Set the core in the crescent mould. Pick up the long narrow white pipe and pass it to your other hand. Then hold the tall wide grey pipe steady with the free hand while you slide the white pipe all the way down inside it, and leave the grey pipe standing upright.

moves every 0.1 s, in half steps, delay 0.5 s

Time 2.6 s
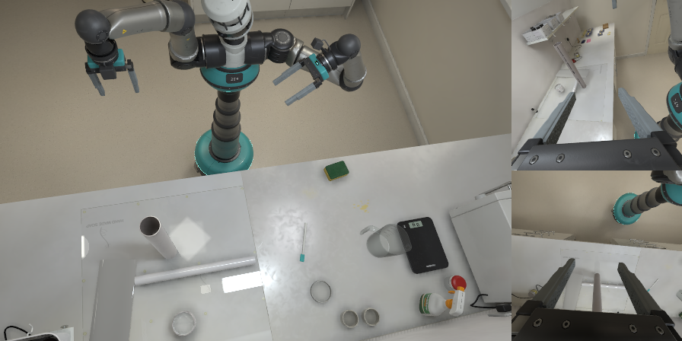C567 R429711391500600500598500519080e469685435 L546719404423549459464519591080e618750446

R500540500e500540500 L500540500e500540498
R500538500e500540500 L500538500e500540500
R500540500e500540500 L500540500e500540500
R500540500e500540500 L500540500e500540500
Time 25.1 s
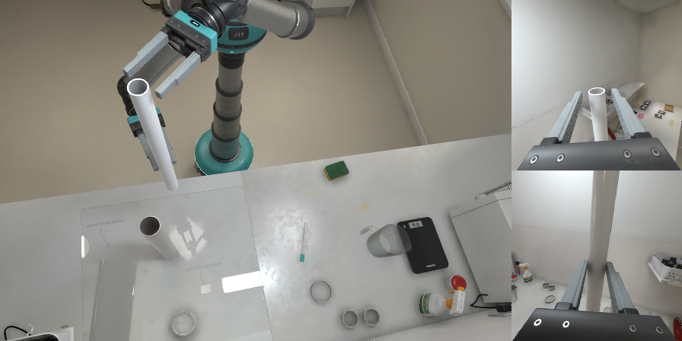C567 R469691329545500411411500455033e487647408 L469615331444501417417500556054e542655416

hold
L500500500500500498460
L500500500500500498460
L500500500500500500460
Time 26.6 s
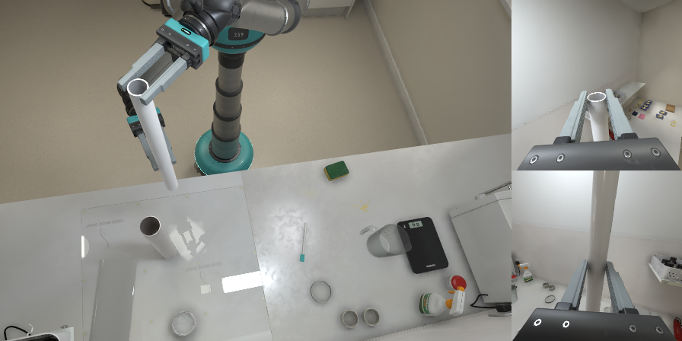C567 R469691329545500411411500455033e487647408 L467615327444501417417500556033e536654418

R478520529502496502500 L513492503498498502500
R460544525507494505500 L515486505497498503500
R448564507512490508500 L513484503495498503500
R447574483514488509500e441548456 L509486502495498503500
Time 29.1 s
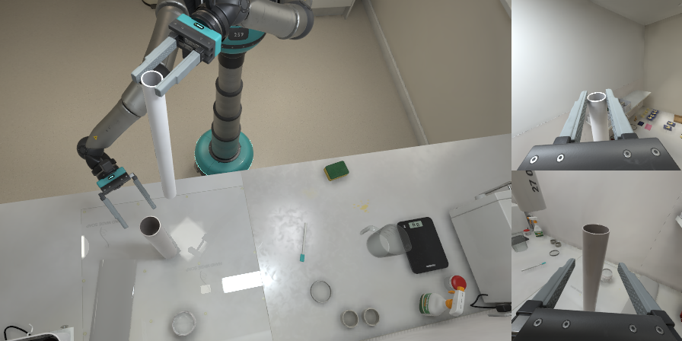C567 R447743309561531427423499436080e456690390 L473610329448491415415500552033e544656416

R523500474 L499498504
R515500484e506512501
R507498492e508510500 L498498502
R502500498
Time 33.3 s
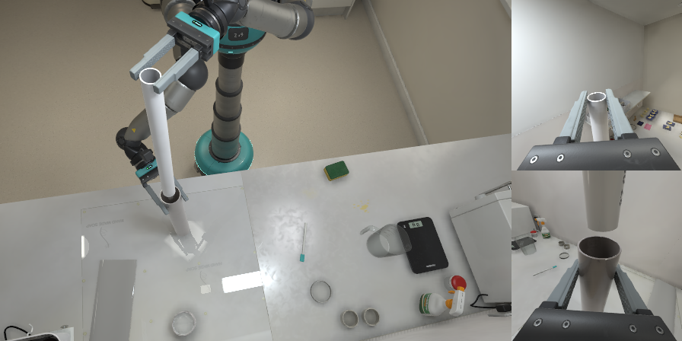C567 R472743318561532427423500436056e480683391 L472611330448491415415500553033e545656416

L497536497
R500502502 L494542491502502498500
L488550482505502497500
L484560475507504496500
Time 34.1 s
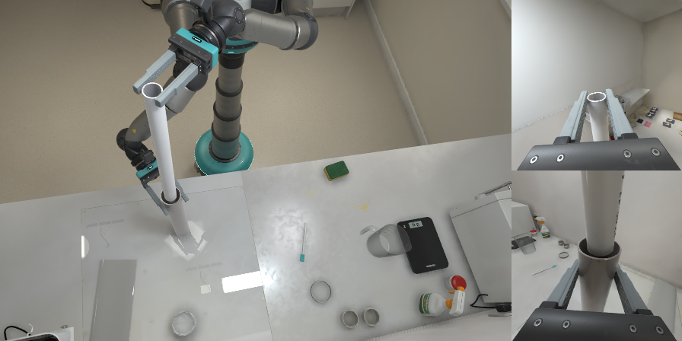C567 R472745318561531427423500436056e480684391 L471622328447493415415500553033e548662412

L494606489506512499500
L494608491503514497500
L495610495503514497500
L496608499502516500500e528554496
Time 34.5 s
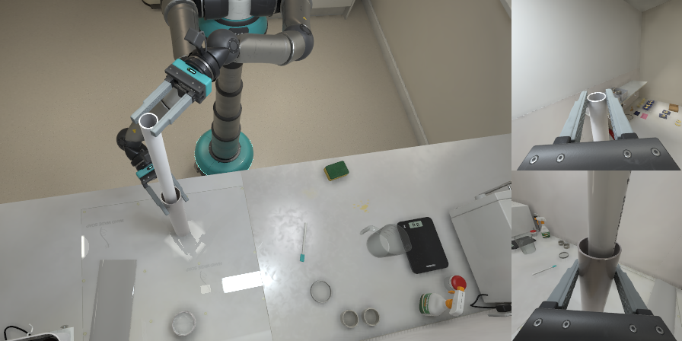C567 R472745318561531427423500436056e480684391 L467640323443498418418501557033e548671409

L496608501502516500500
L498610500502514498500
L498608500502514498500
L500608500502514500500
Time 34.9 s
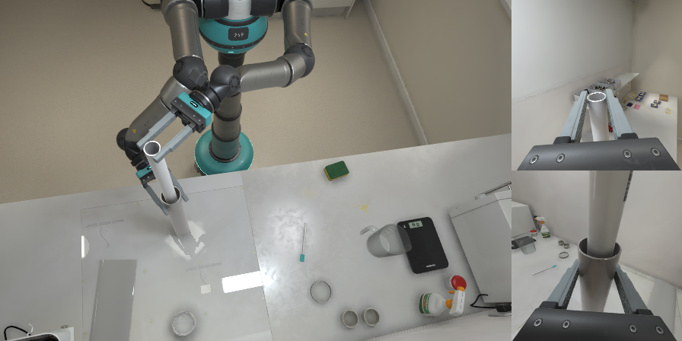C567 R472745318561531427423500436056e480684391 L466663320436501423423500564033e553686406

L502608500502510500500
L500606502502510498500
L498598502502508498500
L500588500502506498500
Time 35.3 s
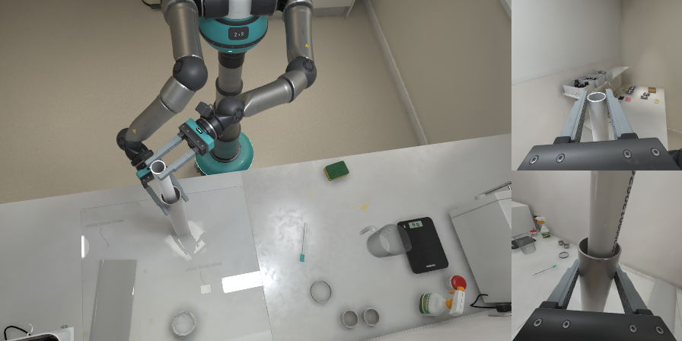C567 R472745318561531427423500436056e480684391 L465687320428502431431500572033e557697407

L498578502e487532505
L500560500e487534505
L500544500
L500526500500502500500
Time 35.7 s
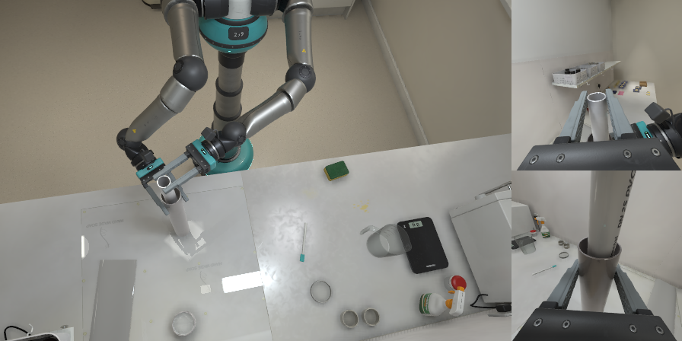C567 R472745318561531427423500436056e480684391 L465709320423502436436500577033e557702407

L500514500
hold
R500502500
hold
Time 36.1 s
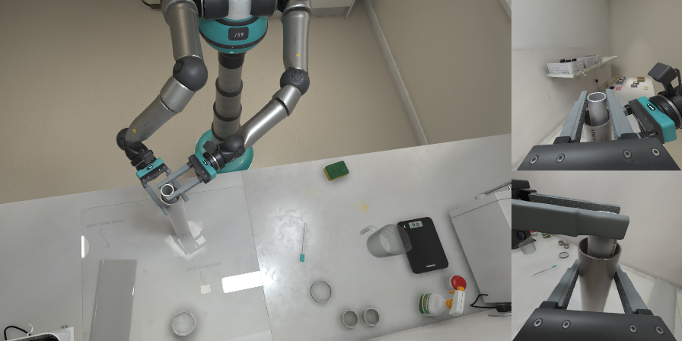C567 R472745318561531427423500436056e480684391 L465723320422503437437500578033e555709408

L500500500
L500508500
L500514500
L500514500
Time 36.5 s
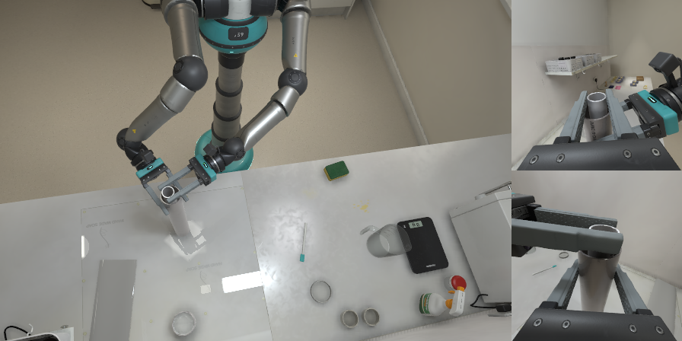C567 R472745318561531427423500436056e480684391 L465725320421503438438500579033e554709408

L500510500500500500511
hold
L498502500
L498502500500500500500
hold
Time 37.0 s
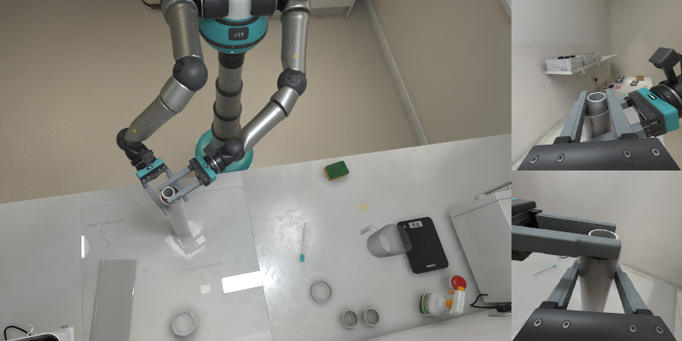C567 R472745318561531427423500436056e480684391 L465727320422503438438500578033e553710409

hold
hold
hold
L502488502500500500536
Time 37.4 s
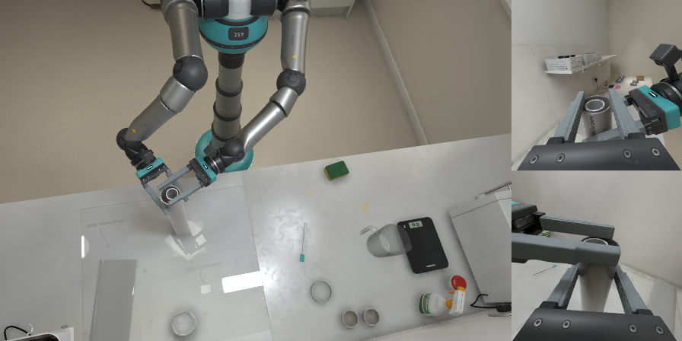C567 R472745318561531427423500436056e480684391 L465728320422502438438500578044e553710409

L507474505
R500494500 L524458515
R500484500e500484502 L537452527
R502478500e500482502 L549454538
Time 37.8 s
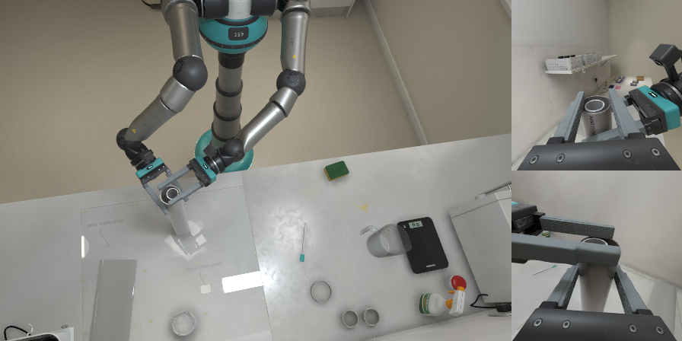C567 R472745318561531427423500436056e480684391 L465728321422502438438500578044e553710409

R502480498e500486502 L555460545
R495488489e491498498 L553472544
R487490476e483504496 L545482537
R480496463e474512493 L531492528
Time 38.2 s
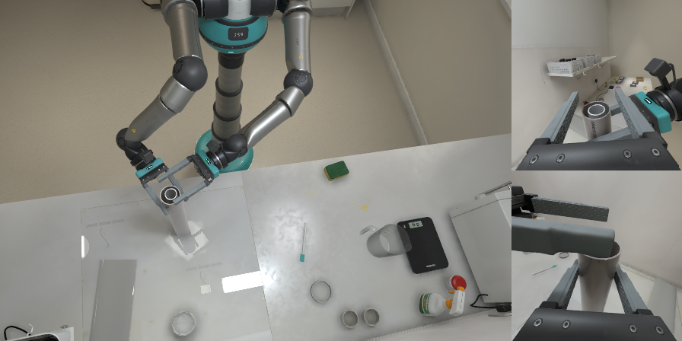C567 R472744318561532427423500436056e480683391 L469720324422502438438500578076e563710410

R476500456 L518496519
R473498451 L508500508
R472498447 L502500502
R472500449 L500500500
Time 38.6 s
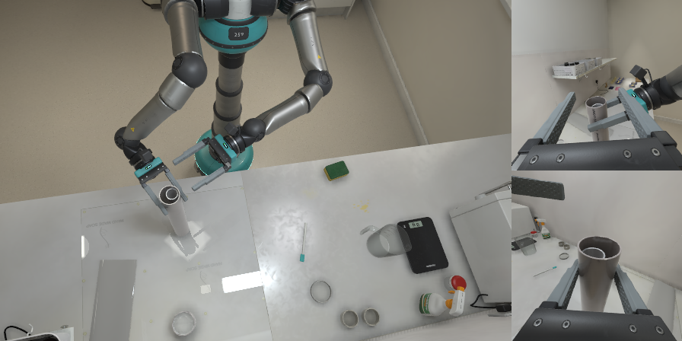C567 R471741316561532427423500436056e478681391 L481713333422502438438500578080e578715415

R476500454
R480500463
R486504472
R492510483
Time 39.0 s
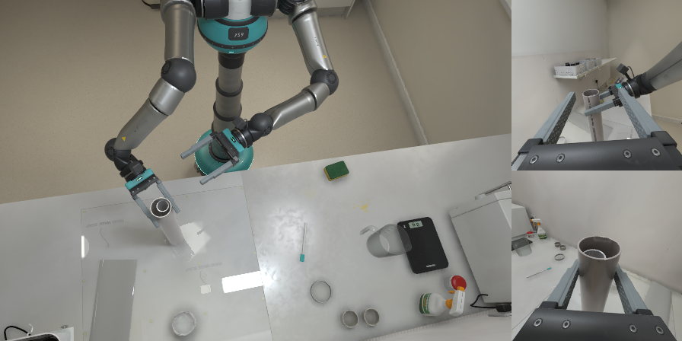C567 R465741305561532427423500436056e470687389 L484713335422502438438500578080e581716417

R499514494
R500508500500500498500
R500502502
hold
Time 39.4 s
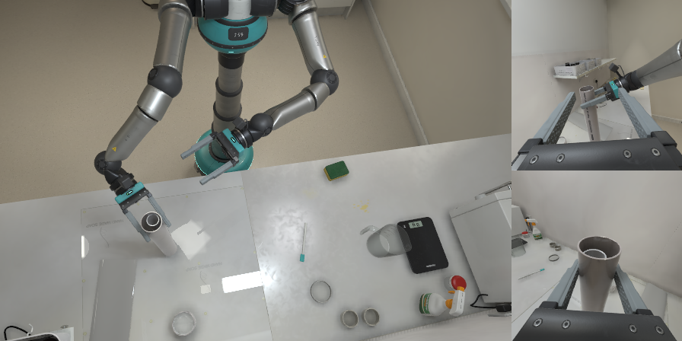C567 R461742297561532427423500436056e462693389 L484713335422502438438500578080e581716417

hold
R500502500
R500506500
R500506500
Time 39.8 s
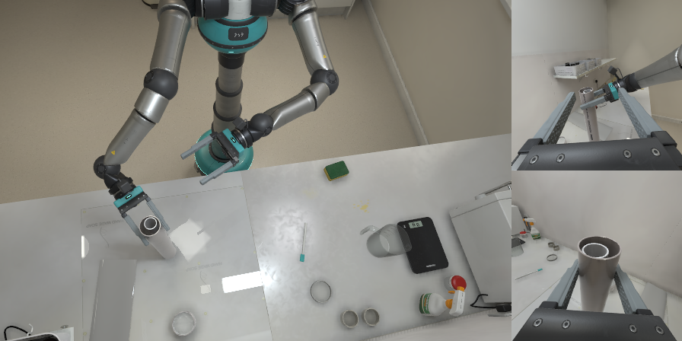C567 R460744296561531427423500436056e460696389 L484713335422502438438500579080e581716417

R500504500500500500524
hold
hold
hold
hold
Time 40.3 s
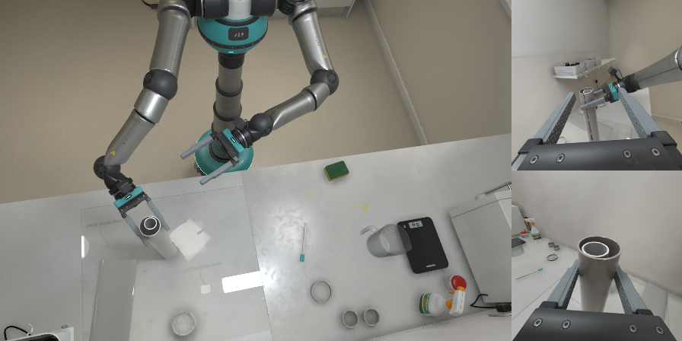C567 R460745296561531427423500436056e459697389 L484713335421502438438500579080e581716417

hold
R498500502
R492498510
R486494519
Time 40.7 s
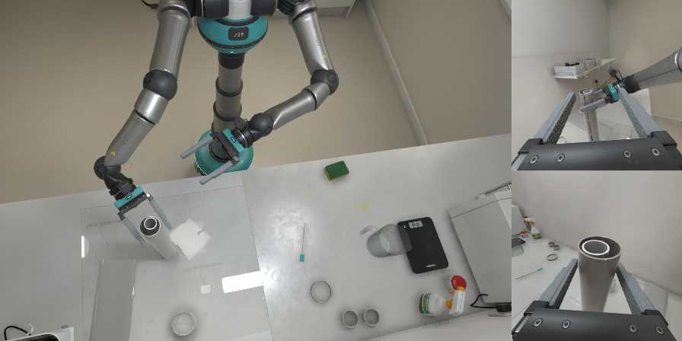C567 R461745296561531427423500436079e459697389 L484713335421502438438500579080e581716417

R474492532
R464488543
R458486550
R456486553
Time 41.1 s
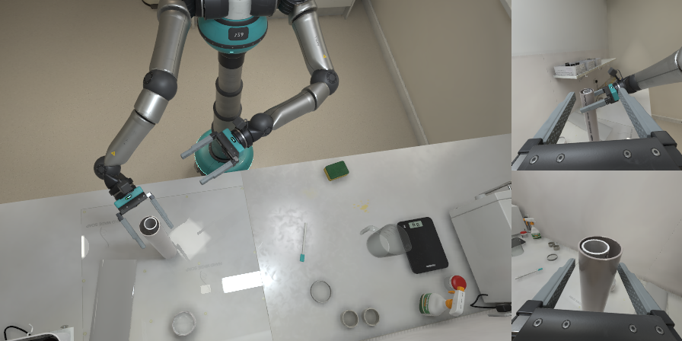C567 R460745297561531427423500436080e460696389 L484713335421502438438500579080e581716417

R461488545
R467490538
R475492528
R485496518
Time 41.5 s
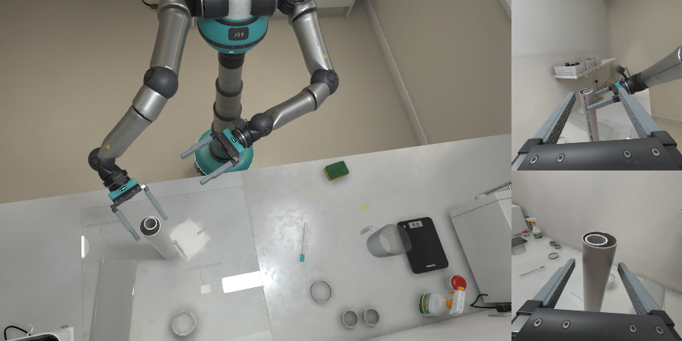C567 R454743304561531427423500436080e460691389 L484713335421502438438500579080e581716417

R493498508
hold
hold
hold
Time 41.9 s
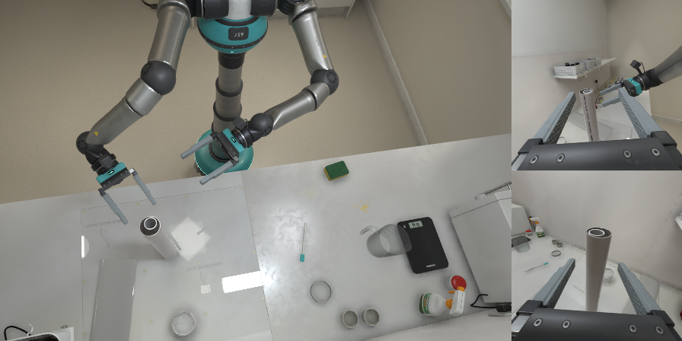C567 R446740314561531427423500436080e459688389 L484713335421502438438500579080e581715417

hold
hold
hold
hold
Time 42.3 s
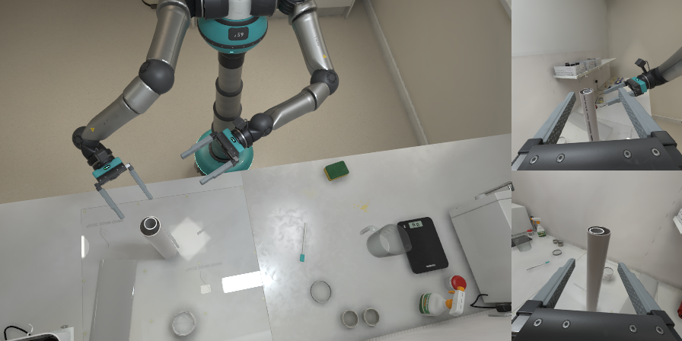C567 R445740315561531427423501436080e458687389 L484713335421502438438500579080e581716417

hold
hold
hold
hold
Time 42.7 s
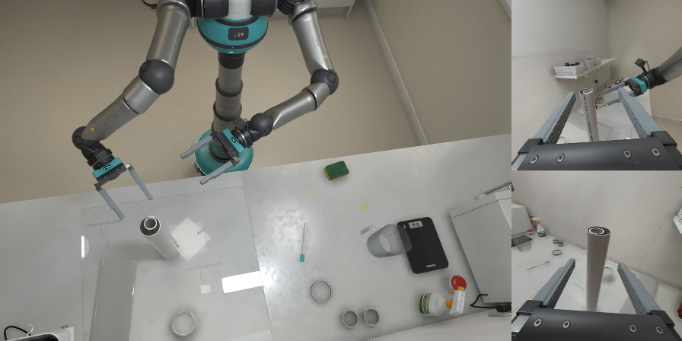C567 R445740315561531427423501436080e458687389 L484713335421502438438500579080e581716417

hold
hold
hold
hold
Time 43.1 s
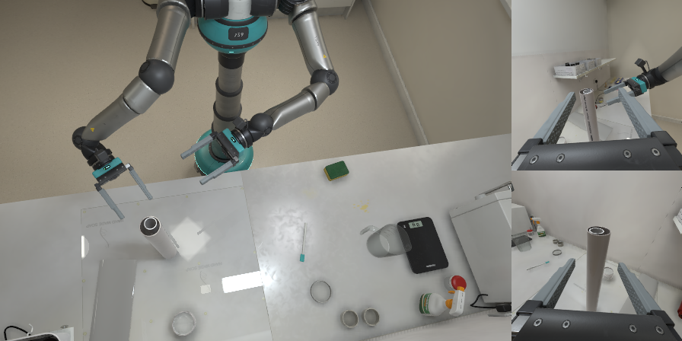C567 R445740315561531427423501436080e458687389 L484713335421502438438500579080e581716417

done
